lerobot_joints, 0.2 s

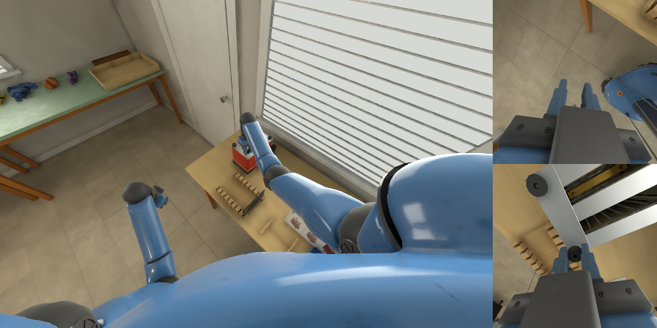R joints -3 40 57 0 -96 -11, 658 -187 221, 0 0 -100, 24 -97 0, 23. L joints 8 0 117 0 -100 -48, 479 274 239, 29 4 -95, -60 -77 -22, 28. Torso joints 838. Base. Camera 99 -20 952, 54 -15 -83, -27 -96 0
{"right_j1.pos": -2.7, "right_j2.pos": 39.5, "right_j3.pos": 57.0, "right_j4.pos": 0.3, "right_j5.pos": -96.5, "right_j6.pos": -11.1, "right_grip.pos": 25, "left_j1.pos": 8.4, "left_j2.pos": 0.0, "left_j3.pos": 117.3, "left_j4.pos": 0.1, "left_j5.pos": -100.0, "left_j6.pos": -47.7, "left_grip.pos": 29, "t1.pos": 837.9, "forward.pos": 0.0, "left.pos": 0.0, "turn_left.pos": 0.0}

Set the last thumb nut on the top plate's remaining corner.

{"right_j1.pos": -3.0, "right_j2.pos": 39.0, "right_j3.pos": 57.1, "right_j4.pos": -0.2, "right_j5.pos": -96.3, "right_j6.pos": -10.8, "right_grip.pos": 0, "left_j1.pos": 8.4, "left_j2.pos": 0.0, "left_j3.pos": 117.4, "left_j4.pos": 0.1, "left_j5.pos": -100.1, "left_j6.pos": -47.7, "left_grip.pos": 29, "t1.pos": 837.9, "forward.pos": 0.0, "left.pos": 0.0, "turn_left.pos": 0.0}
